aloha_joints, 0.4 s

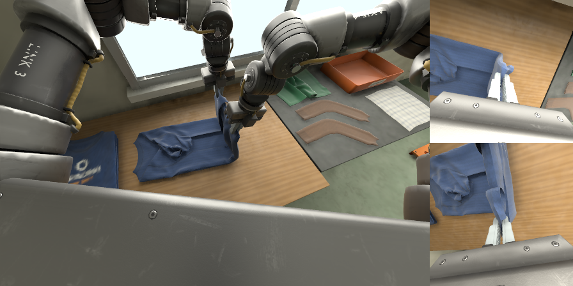R joints 107 14 -102 119 -63 9 -6, 415 -34 199, -3 21 -98, 39 -90 -20, 6. L joints 109 3 -113 81 -66 16 12, 590 37 204, 13 -5 -99, 38 -92 10, 7. Torso joints 739. Base. Head 6 60. Camera 116 7 618, 49 5 -87, 10 -99 0
[1.911, 0.050, -1.975, 1.420, -1.160, 0.274, 0.215, 0.06, 1.876, 0.248, -1.786, 2.084, -1.093, 0.165, -0.106, 0.06, 0.739, 0.000, 0.000, 0.000, 0.100, 1.051]

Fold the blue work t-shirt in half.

[1.904, -0.058, -1.979, 1.304, -1.153, 0.313, 0.145, 0.06, 1.878, 0.328, -1.790, 2.150, -1.104, 0.141, -0.058, 0.05, 0.739, -0.003, 0.000, 0.057, 0.098, 1.051]
